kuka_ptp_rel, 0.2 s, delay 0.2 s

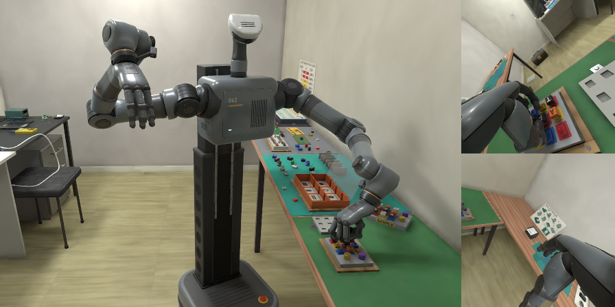R joints -30 76 76 128 98 -99 20, 352 -458 434, 0 0 -100, 100 0 0, 96, tips 17 -13 122, 29 106 123, 6 107 125, -18 107 121. L joints 50 42 -52 83 94 -66 -68, 596 90 43, 13 -1 -99, 21 98 1, 9, tips 17 -28 108, 25 -64 109, 6 -44 73, -13 -40 66. Torso joints 682. Base. Camera 1211 -662 644, -83 45 -34, 47 88 2

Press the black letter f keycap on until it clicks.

R: PTP_REL {A1 0.00, A2 -0.14, A3 0.06, A4 -0.04, A5 0.00, A6 -0.05, A7 -0.14}
L: PTP_REL {A1 1.97, A2 -0.65, A3 -1.47, A4 -2.30, A5 -1.47, A6 -2.48, A7 0.65}
L: GRIP(9.4)
